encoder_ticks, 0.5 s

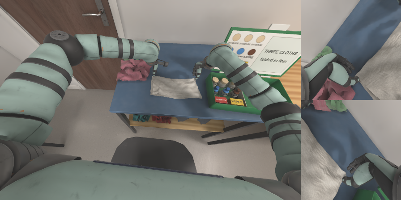R joints 52 46 -37 92 77 -96 64, 568 -216 868, -20 -2 -98, 97 12 -20, 21, tips 13 22 104, 17 56 105, 3 56 105. L joints 92 33 -91 80 88 -71 89, 571 32 866, -21 2 -98, -97 9 21, 20, tips 13 -23 104, 17 -56 105, 3 -55 105. Torso joints 235. Base. Head 6 54. Camera 134 7 1340, 46 6 -89, 10 -99 -1
2641,2571,1631,3094,2925,953,2775,21,13,22,104,17,56,105,3,56,105,3099,2427,1009,2958,3044,1246,3066,20,13,-23,104,17,-56,105,3,-55,105,235,0,0,2048,2114,2667

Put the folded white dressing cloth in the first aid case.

2639,2572,1634,3099,2931,963,2739,24,13,20,104,17,58,105,3,59,105,3099,2435,1013,2980,3036,1252,3045,24,13,-21,104,17,-58,105,3,-58,105,235,0,0,2048,2114,2667
